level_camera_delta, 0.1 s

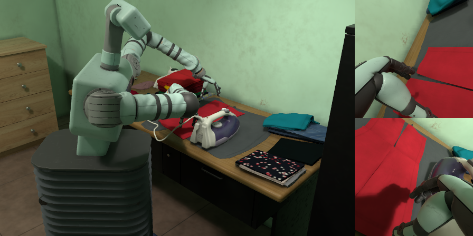R 44 737 1497, -16 98 9, 91 11 41, 53, tips 12 3 105, 18 69 106, 3 70 106. L 169 694 1770, 1 100 -7, -99 0 -16, 80, tips 13 7 104, 18 -86 105, 3 -86 106. Camera 788, 0 42 91, 100 1 0

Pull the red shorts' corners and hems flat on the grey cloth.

R505478505503493496516t500495500i500512499m500511500 L500500500500500500499t500500500i500500500m500500500
